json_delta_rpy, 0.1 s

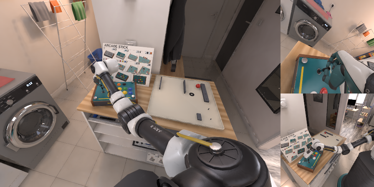R 700 -223 105, 9 -6 -99, 91 41 5, 2, tips 18 34 107, 20 56 107, 7 45 63, -10 43 56, -22 42 50. Base. Head -38 42. Camera 71 -54 611, 57 -46 -69, -61 -79 2

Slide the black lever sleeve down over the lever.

{"arm": {"position": {"x": 0.0, "y": 0.0, "z": -5.4}, "grip": 0.00}}
